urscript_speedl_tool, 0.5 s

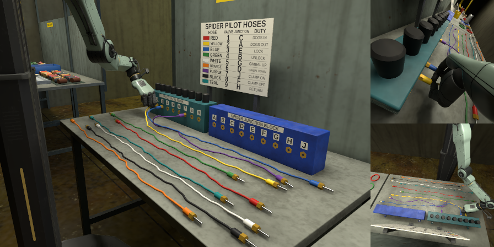R -193 363 1504, 11 98 14, 60 5 -80, 0, tips 19 51 129, 24 69 131, 8 53 76, -13 51 68. Base. Camera 415, 0 29 96, 100 0 0

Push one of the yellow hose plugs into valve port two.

speedl(in_tool([-0.033, -0.001, -0.005, 0.00, 0.00, 0.00]), a=5)
rq_move(245)
set_thumb([-0.006, -0.066, 0.025])
set_index([-0.010, 0.050, 0.020])
set_middle([0.000, -0.004, 0.018])
set_ring([0.000, -0.009, 0.019])
set_base([0.001, 0.000, -0.002])
